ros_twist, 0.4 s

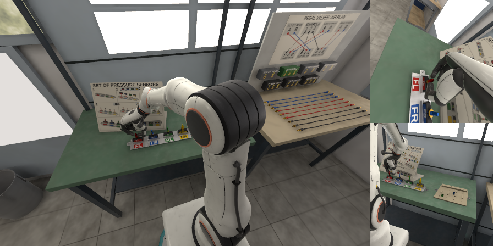R 567 249 918, 1 -1 -100, 49 87 0, 6, tips 24 47 154, 25 87 157, 9 62 105, -14 57 94, -30 56 84. Base. Camera 20 133 1492, 68 -21 -70, -30 -95 0

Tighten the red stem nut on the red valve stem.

twist: {linear: {x: -0.001, y: 0.008, z: -0.001}, angular: {x: -0.01, y: 0.00, z: 1.65}}
gripper: {position: 0.006}
thumb: {thumb_x: 0.000, thumb_y: 0.000, thumb_z: 0.000}
index: {index_x: 0.000, index_y: 0.000, index_z: 0.000}
middle: {middle_x: 0.000, middle_y: 0.000, middle_z: 0.000}
ring: {ring_x: 0.000, ring_y: 0.000, ring_z: 0.000}
little: {little_x: 0.000, little_y: 0.000, little_z: 0.000}
cmd_vel: {linear: {x: 0.000, y: 0.000}, angular: {z: 0.000}}
